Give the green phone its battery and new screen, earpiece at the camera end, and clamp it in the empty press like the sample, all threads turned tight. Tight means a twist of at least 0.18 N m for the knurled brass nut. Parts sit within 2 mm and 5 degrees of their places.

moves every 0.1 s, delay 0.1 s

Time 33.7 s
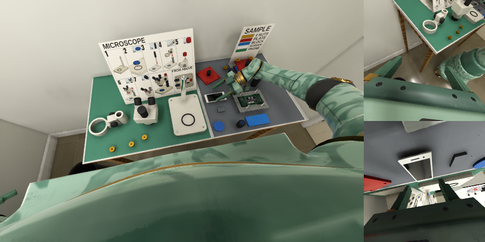C566 R547647352429569485520499402070e602574300 L350622245541567562583500444110e386563175

R502515500
R500511500
R500506500
hold
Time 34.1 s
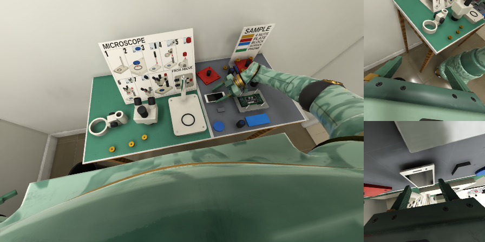C566 R547653352430570485520499402070e598576301 L350622245541567562583500444110e386563175

hold
R500499499500501500479
hold
R500500500500500500500
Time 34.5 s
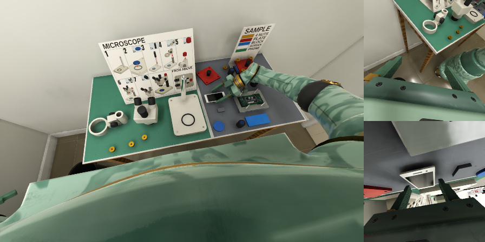C566 R547653352430570486519499402068e598576301 L350622245541567562583500444110e386563175

hold
hold
hold
R501488500500502500500
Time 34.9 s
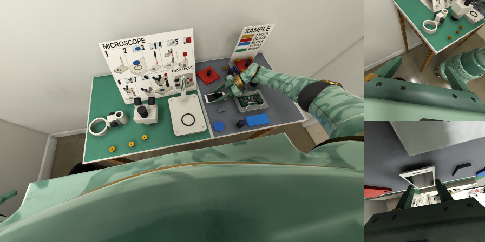C566 R547653352430570486519499402054e598576301 L350622245541567562583500444110e386563175

R503477501500505501500
R507474501500515503500
R511477502500525506500
R514481503501530507500
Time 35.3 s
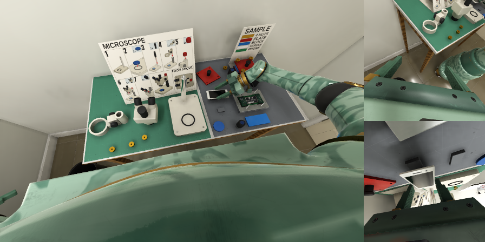C566 R549645353427568497503499400054e607573296 L350622245541567562583500444110e386563175

R516486503501533508500
R516489503502533508500
R517490504503532507500
R518490504504532506500
